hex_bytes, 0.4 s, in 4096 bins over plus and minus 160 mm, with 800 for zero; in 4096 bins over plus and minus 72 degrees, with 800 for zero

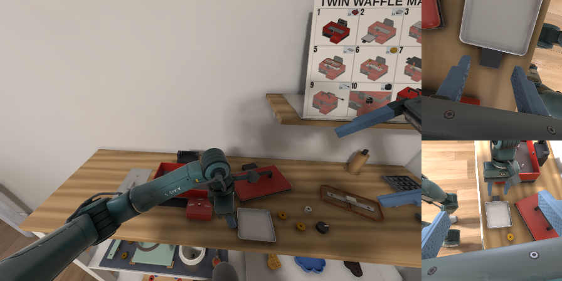R 233 164 179, -72 66 20, 3 -26 96, 110. L 64 462 264, 26 96 -2, -7 -1 -100, 52. Base. Head 4 36. Camera 521, 0 58 81, 100 0 0

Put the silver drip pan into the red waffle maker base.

8008008008008008000007F87F784E800800800874800800800800800
